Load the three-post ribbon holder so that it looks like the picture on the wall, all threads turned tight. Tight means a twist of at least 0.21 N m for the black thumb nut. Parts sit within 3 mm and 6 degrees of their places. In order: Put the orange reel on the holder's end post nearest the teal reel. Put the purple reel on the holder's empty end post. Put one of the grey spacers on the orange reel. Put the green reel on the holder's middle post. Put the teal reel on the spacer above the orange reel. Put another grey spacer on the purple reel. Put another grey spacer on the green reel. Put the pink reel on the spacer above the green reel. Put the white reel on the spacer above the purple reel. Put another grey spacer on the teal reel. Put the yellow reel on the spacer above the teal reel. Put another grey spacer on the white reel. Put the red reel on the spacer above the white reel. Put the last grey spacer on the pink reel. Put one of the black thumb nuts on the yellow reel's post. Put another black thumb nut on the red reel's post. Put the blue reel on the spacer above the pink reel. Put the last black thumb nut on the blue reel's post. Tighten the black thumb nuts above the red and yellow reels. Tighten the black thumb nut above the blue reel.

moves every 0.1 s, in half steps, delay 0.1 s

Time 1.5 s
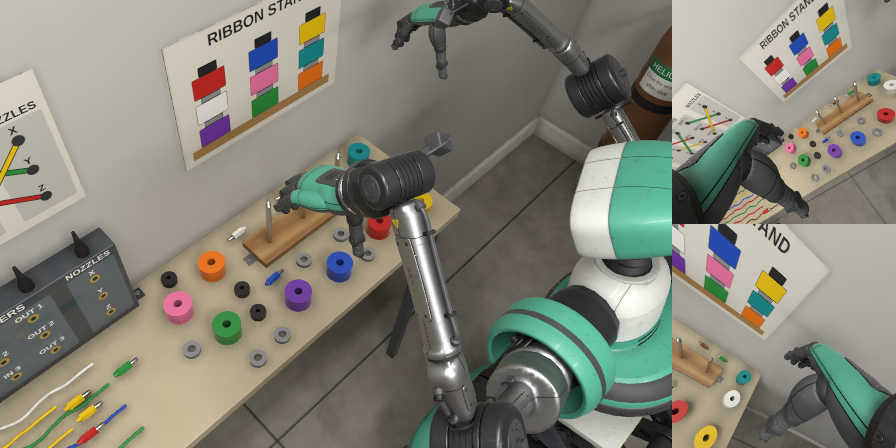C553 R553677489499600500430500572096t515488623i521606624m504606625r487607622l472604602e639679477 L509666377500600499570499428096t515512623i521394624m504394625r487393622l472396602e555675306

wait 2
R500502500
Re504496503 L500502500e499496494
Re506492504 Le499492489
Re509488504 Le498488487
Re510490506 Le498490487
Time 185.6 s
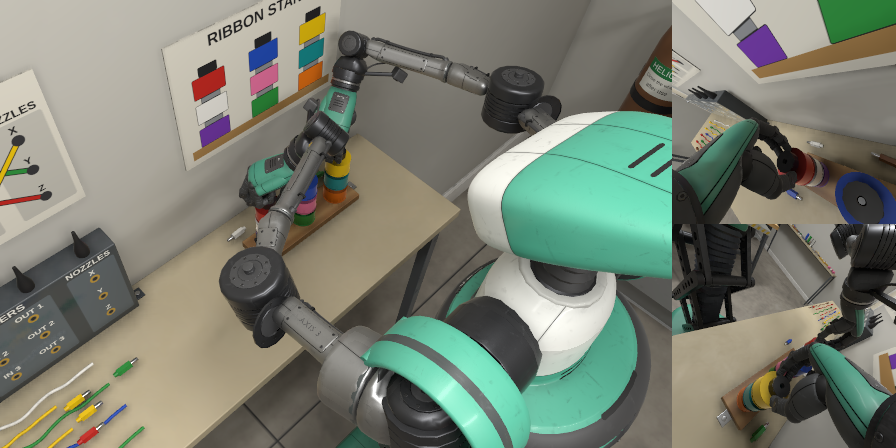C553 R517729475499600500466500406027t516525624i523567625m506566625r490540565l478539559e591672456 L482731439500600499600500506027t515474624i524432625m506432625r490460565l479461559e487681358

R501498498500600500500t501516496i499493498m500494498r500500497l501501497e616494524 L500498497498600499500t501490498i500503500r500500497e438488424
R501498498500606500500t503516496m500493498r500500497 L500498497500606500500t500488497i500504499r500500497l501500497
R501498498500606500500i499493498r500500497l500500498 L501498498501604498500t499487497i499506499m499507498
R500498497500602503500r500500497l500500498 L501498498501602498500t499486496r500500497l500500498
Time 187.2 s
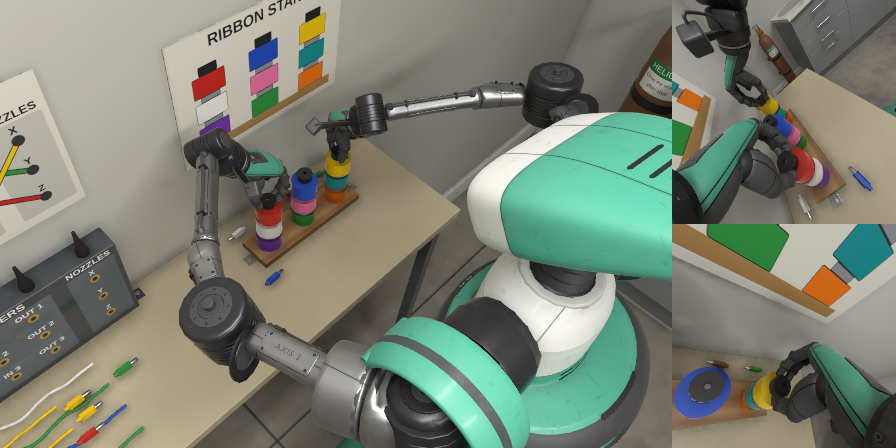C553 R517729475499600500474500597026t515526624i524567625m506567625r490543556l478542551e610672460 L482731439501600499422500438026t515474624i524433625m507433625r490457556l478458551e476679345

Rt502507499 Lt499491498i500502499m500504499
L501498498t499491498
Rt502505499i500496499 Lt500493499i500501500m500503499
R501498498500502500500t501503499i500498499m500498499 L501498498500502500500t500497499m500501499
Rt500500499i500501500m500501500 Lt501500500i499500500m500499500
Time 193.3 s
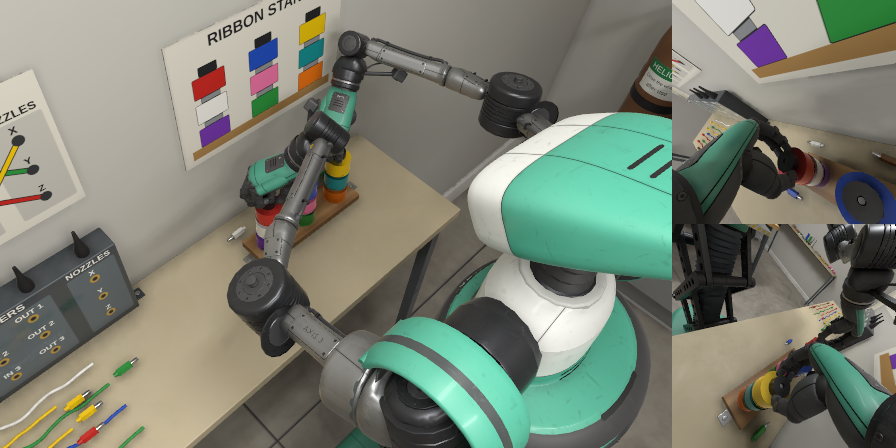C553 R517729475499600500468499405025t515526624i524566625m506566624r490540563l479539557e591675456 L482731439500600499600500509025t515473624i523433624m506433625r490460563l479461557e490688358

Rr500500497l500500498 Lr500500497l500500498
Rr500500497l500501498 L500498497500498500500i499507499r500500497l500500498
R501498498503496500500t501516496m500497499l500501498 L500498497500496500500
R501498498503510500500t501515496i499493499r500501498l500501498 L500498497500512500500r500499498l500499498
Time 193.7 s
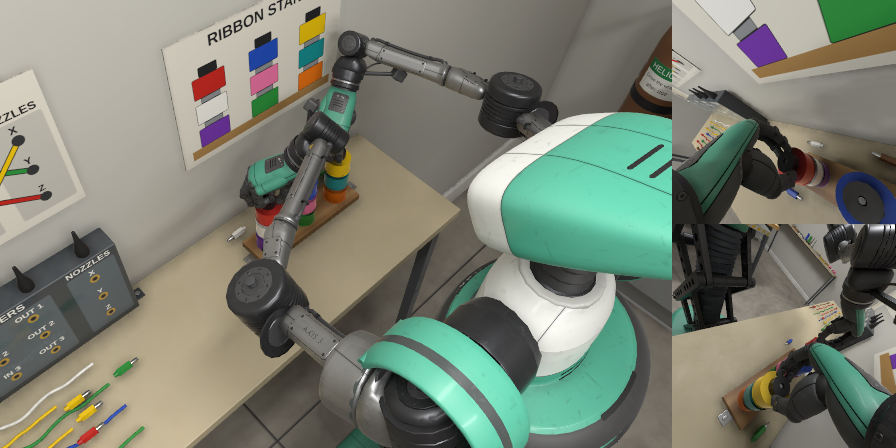C553 R517729475499600500468500405025t515526624i523566625m506566624r490540560l479540554e591675456 L482731439500600499600500509025t515473624i524433625m506434625r490460559l479460554e489688358

R501498498501550498500t501514497r500501498l500501498e565500517 L500498500500550500500
R501498498500588500500t501513497l500501498 L501498498500586500500
R501500498499604502500t502512497i499494498m500497499r499501499 L501498498500602500500t500486496i499506498m500506498r500499499l500499498
R500500497500604503500t503510497i499495498m500498499e609494513 L501498498501604498500e444492419
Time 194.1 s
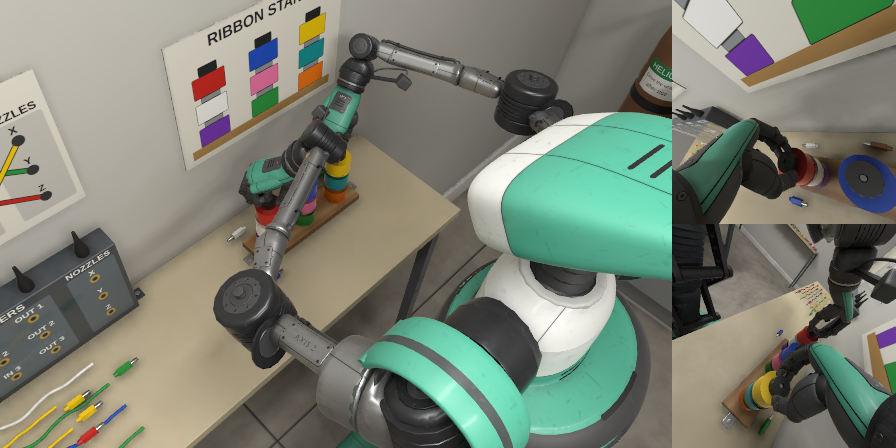C553 R517729476500600501441501419025t514526624i524566625m506567624r490541557l478541552e601675459 L482731439500600498598500479025t516474624i523433625m506434625r490459558l479459552e484688351

R500500497502602501500t503509498i500496499r499501499 L501498498500604497500t499487497i499506498r499499499
R500500497500600500500r500502499 L501498498501602498500r499499499
R500498497499596502500t503514497i499493499m500496499 L501498498501596498500
R501498496500590503500t504515496i499493498m500495499 L501498498501590498500e479486461
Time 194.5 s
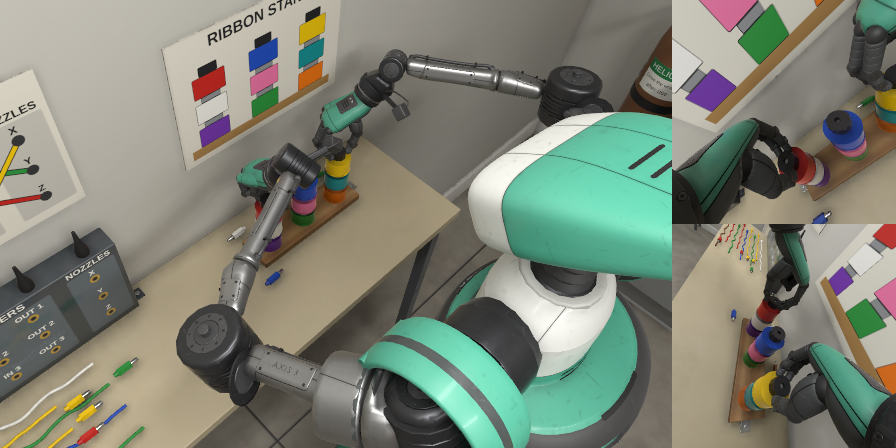C553 R517729476501600501402501478026t514526624i524566625m506567624r490542556l478542551e620673460 L482731439500600498559498419025t516473624i523433625m506434625r490458556l478458551e474686337

R501500496502590501500t504516496i499492498m500494499e517502498 L501498498501590498500
R500500497502592501500t505514497e501524496 L501498498501594498500
R500500497500596500500t505513497 L501498498501596498500
R500498497500600500500t505512497i498493498m500495498 L501498498501598498500
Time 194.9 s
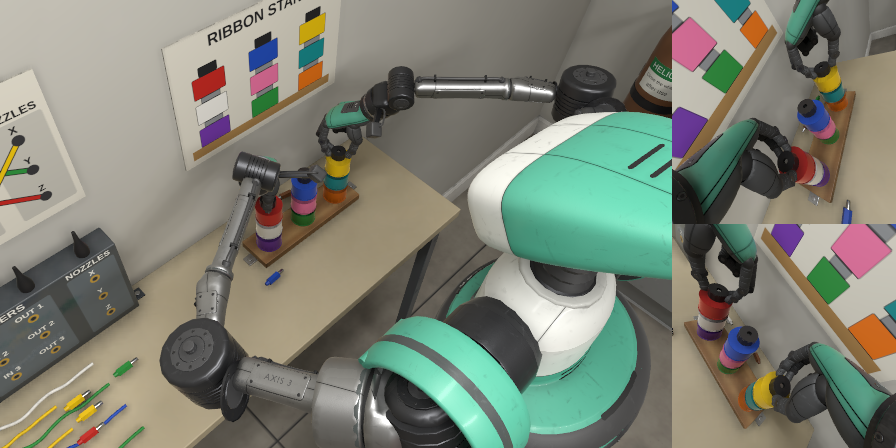C553 R517729476500600500409500541025t514527624i524566625m506567625r490543556l478542551e624673460 L482731439499600498499498400025t515473624i523433625m506433625r490458556l478458551e472684332

R500498497501602498500t504510498i499494499 L501498498500602497500
R498498499503604500500t503509499m500496499 L501498498500604497500
R498498499503584500500t501505499i500497499m500498499 L501496498502584497500t500494499i500503500m500504499
R500498497501548498500t500501500i500500499m500500501 L501496498501548498500t501500500i500501500m500501500
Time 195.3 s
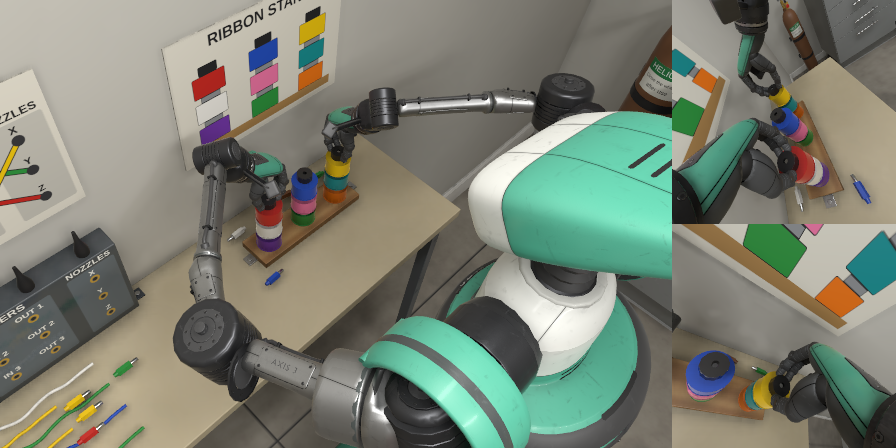C553 R517729476499600500457500590026t515526624i524567626m506567624r490543556l478542551e615678459 L482731439499600498434498425025t515473624i523433625m506433625r490458556l478458551e476683341

R500498497501496498500t500500499i500501500m500501500 L501498498500494500500t500501500i500499500m500499500
R500498497501444498500t501499500i500502500m500502500e539486505 L501498498499442502500t500501500i500498500m500498500
R500500497501410498500t501498499i500502500m500502499 L501498496499410502500t500501500i500497500m500497500
R501498498500400500500t500497500i500503500m500503500 L502498497502400501500t500502500i500497500m500497500
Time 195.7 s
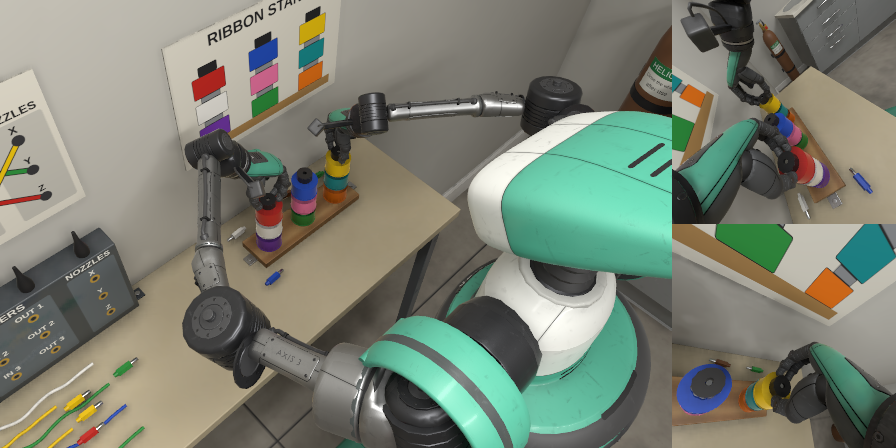C553 R517729475499600500460500592029t515525624i524568625m506569625r490543556l478542551e613678459 L482731439500600498432498427029t515475624i524431625m506432625r490458556l478458551e476684342

R503498500500400500500t500495500i500506500m500506500r500498504l500499503 L503500500502400501500t500505500i500495500m500495500r500500503l500501503
R502500501499404502500m500506500r500499503e537482501 L502500501503406500500m500495499r500501504e494512472
R500500503499408502500i499503500m500502500r500498507l501498506 L500498503503408500500i500498500m500497500r501503504l501502506
R499498504499408502500r500500504 L500500500500408500500t500502500r500501505l500501504
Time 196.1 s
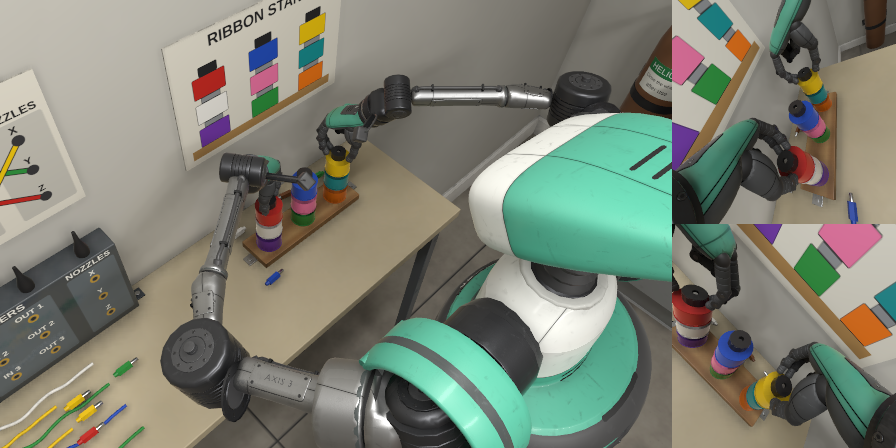C553 R517729475501600500411500545039t515521624i524574625m506575625r490542559l478541553e624675460 L482731438500600498494498400038t515479624i524426625m506426625r490458559l478459553e472684332

R500498503499408502500r500500504l500500503 L500498500500408500500r500501505l500500503
R500498503499406502500r500500502l500500502 L502500501499406502500r500499503l500500502
R499500502499402502500t500501500i500499500r500499503l500500502e447512500 L500500503499402502500t500499500m500501500r500500503l501501503
R499500502499398502500t500505500i500495500m500496500 L500500503499398502500t500495500i500504500m500505500
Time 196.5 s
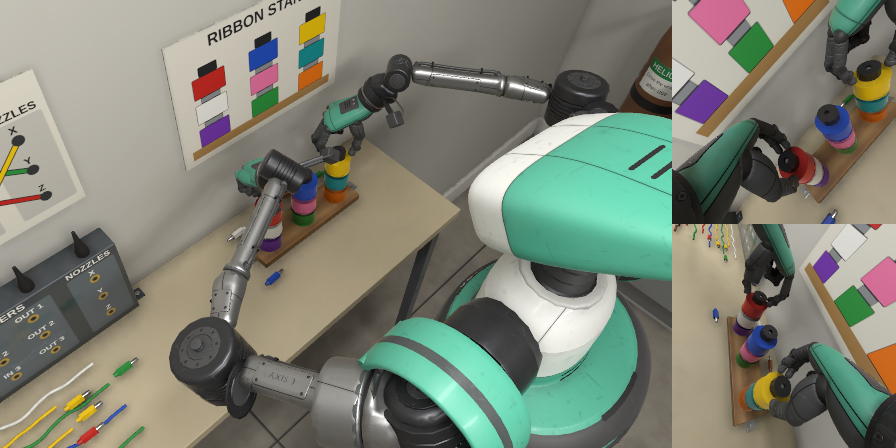C553 R517729475500600501404500474040t515520624i523575625m506574625r490541564l478540558e618676460 L482731439501600499563499422040t515481624i524426625m506425626r490460564l478460558e476688339

R499498502500396500500 L500502500499396502500m500505500
R500498500500396500500t500504500i500495500m500496500 L500502500499396502500t500495500i500504500m500505500e557500583
R498498499500396500500t500504500i500496500m500496500 L500500497497396500500t500496500i500504500m500505500
R498498499500422500500m500496500 L500498497497422500500t500499500i500501500m500501500
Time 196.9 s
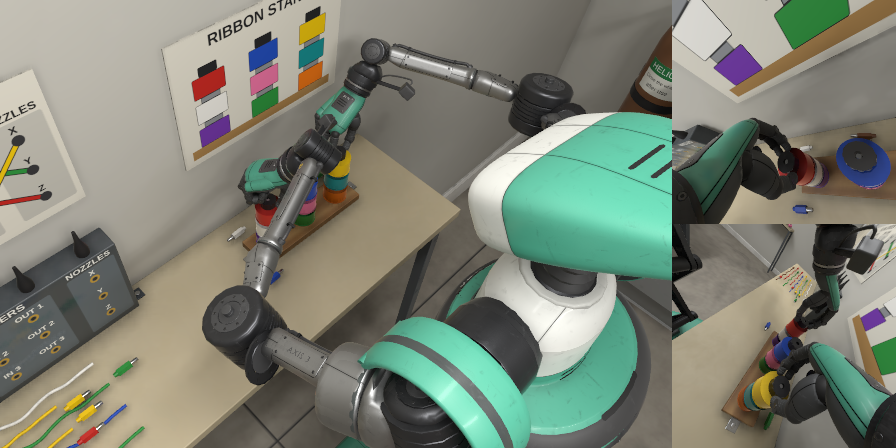C553 R517729476499600501438500422031t515524624i523569625m506571625r490540566l478539559e603677459 L482731439501600500597499474031t515476624i524430625m506430626r490460566l479461560e484689350

R500500497501462498500i500499500m501500500 L502500497497460500500t501495499i500501500m500502499r500500499l500500499
R501500498502518497500t500509498i500497499m500498499r500500498l501500498 L501500498497516500500t502490497i499503499m500504498r500500497l500500498
R501500498502566497500t501514496i499494498m500496498r500500497e578504523 L501500498497566500500t502486497i499505499m500506498l501500497
R501500498501596498500t501511497i499496499m499497499l501500497 L500500497500596500500t501487497m500506498r500500497e437498428
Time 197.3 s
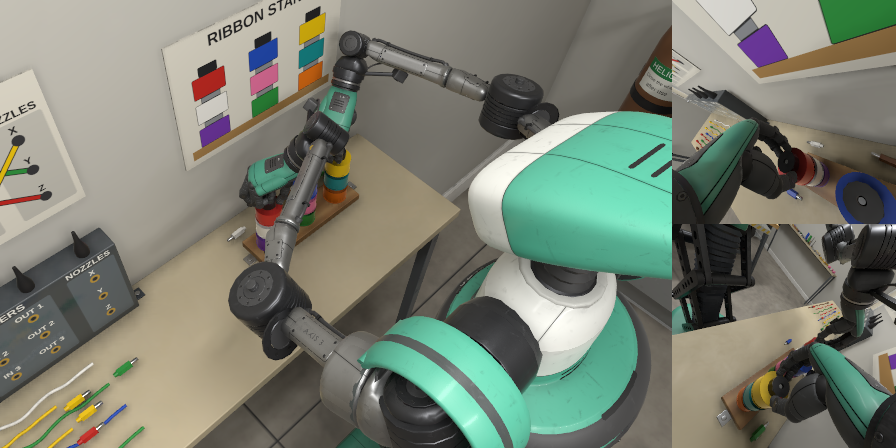C553 R517729475499600500463500407028t515525625i524567625m507568625r490540565l479539559e593676456 L482731439500600499600500504027t515474624i524432625m506432625r490460565l479461559e489689357

R501500498500604500500t502512497i499495499m500497499r500500497 L500498497500604500500t500486496i500505499m500506498r500500497l501499497
R500500497499606502500t503513497i499494499m500496499r500500497l500500498 L500498497500606497500r500500497
R500500497499606502500t503514496i499493498r500500497l500500498 L500498500500606497500t500485496i499508498m500508497r500500497l500500498
R500498497500602503500t504514496r500500497l500501498e567476502 L500498500501602498500r500500497l500500498e465486437
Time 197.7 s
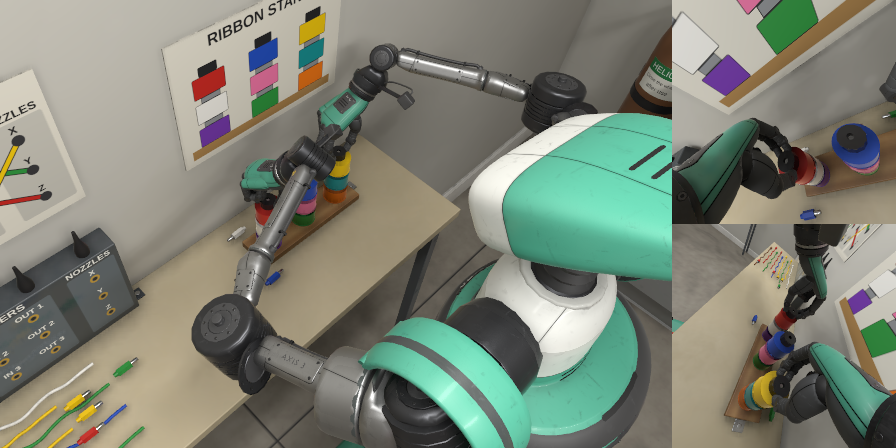C553 R517729476501600501412501452026t514526624i523567625m506567624r490540562l479540556e614677460 L482731439500600498579499439025t516473624i524432625m506433625r490460561l479460555e478689342

R500498497500596503500t504516496i499491498m500494498l500501498 L501498498501598498500l500500498
R501500496502594501500r500501497l500501498e525500497 L501498498501596498500
R500500497500596500500e506524495 L501498498501598498500t499485496r500499498l500499498
R500498497500600500500m500493498l500501498 L501496498501600498500
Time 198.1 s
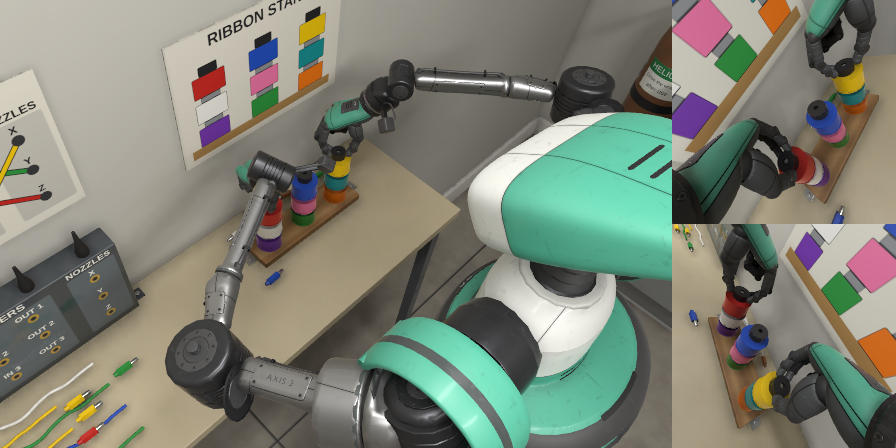C553 R517729476500600500402500519025t514527624i524567625m506567624r490540558l479541553e624674460 L482731439499600498522498402025t515473624i523432625m506433625r490460559l479460553e472686332

R500498497502600501500r500501499 L500498500500600497500
R498498499503602500500t505514497 L500498500500600497500r499499499l500499499
R498498499503604500500 L500496500501602498500
R498498499503594500500t504512497i499492498m499494498r499501499 L501496498502592497500
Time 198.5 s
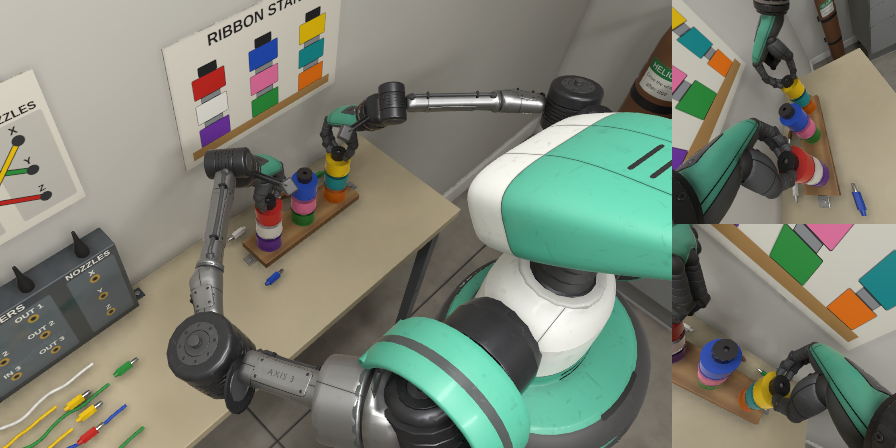C553 R517729476499600500437500578025t514527624i524567625m506567624r490542557l478542551e619678459 L482731439499600498454497411025t515473624i523433625m506433625r490459557l478459551e474685336

R500498497503556500500t503512497i499493498m500496499 L503496500501556498500i500507499m500508498r500498499
R500498497501522498500t503511498m500496499 L503496500500522500500
Rt503510498 L503496500500504500500
Rm500496499 Lt500487497i499505499m500506498
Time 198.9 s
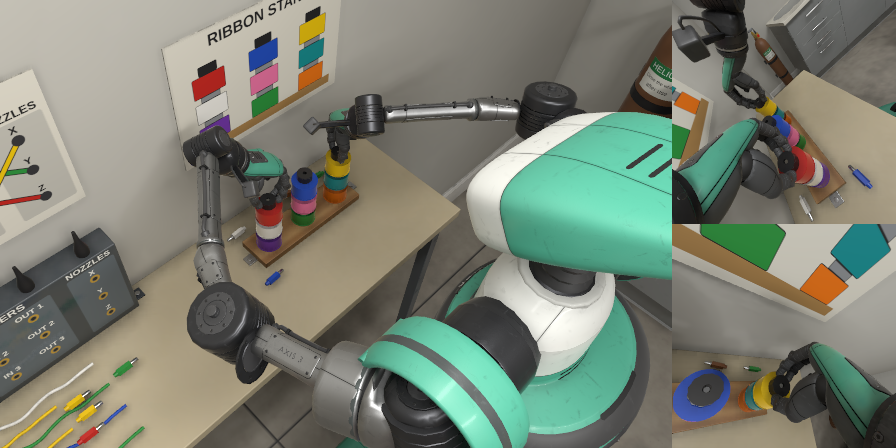C553 R517729475499600500476499597025t515527624i524567625m506567625r490542556l478542551e610681458 L482731439500600499421499439025t514473624i524433625m506433625r490457556l478458551e478684346

R498498499t503509498i499494499r500501500 Lt500489498i499504499m500505499
Rt502506499i499496499m500497499 Lt500493498i499502499m500503499
R498498499500502500500t501501500i500499500m500499500r500500499 L501498498500502500500t500498500i500501500m500501500
R498498499500492500500t500499500i500501500m500501500r500499500 L501498498500492500500t500500499i501499500m500499500
R500500497500454500500t500499500i500502500m500502500 L501498498499454502500t500501500i501499500m500498500
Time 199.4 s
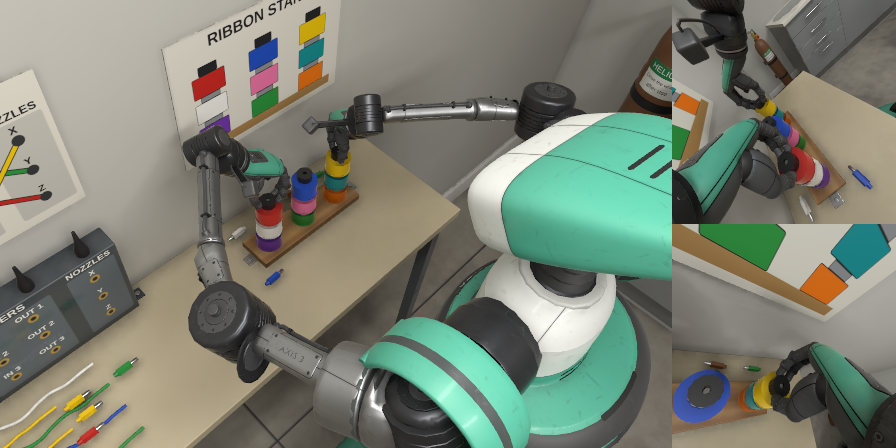C553 R517729475500600500477500597027t515526624i524568626m506568625r490543556l478542551e609681458 L482731439501600499421500439027t514475624i524433625m506433626r490457556l478458551e479683347

R500500497500418500500t500498500i500502500m500502500e566482506 L500500497499418502500t500501500i500497500m500498500
R503498500500400500500t500498500i500503500m500502500 L500500497502400501500t500501500i500497500m500497500
R503496500502398501500t500494500i500505500m500505500r500499502l500499501 L501498498502400501500t501505500i500494500m500494500r500501502l500501501
R502498501500402503500m500505500r500497503l501497503 L503500500502402501500r500504503l501502505e483492464
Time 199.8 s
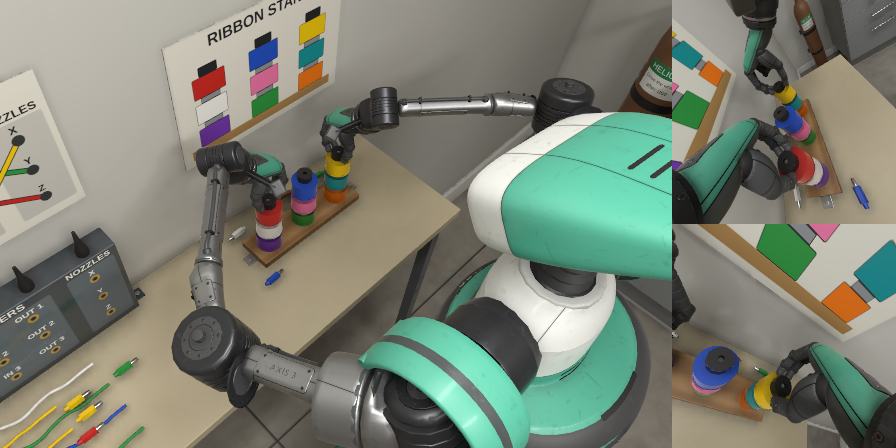C553 R517729475501600500435500576031t515524624i524570626m506570625r490542556l478542551e619679459 L482731439500600498457498410031t514476624i524430625m506430626r490457556l478458551e474685336

R500500503499404502500m500503500r500499506l501498505 L502500501500404500500i499497500r500501505l500501504
R501500506499404502500l500499503 L500500500500404500500m501499500r500501503l501502504
R499498504499404502500r500500503l500500502 L499500502502404501500r500499505l501501504
R500498503499402502500r500500502l500500502 L500500500502402501500l501501504
